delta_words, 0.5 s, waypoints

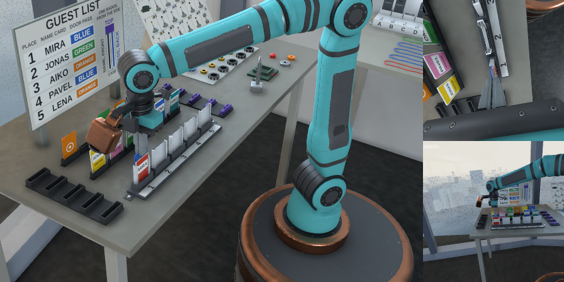R -140 765 1056, 0 100 0, 87 0 -50, 1. Camera 1666, 3 57 82, 100 -6 0

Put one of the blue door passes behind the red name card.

R down 9 near 1 tipaway 0 close 1
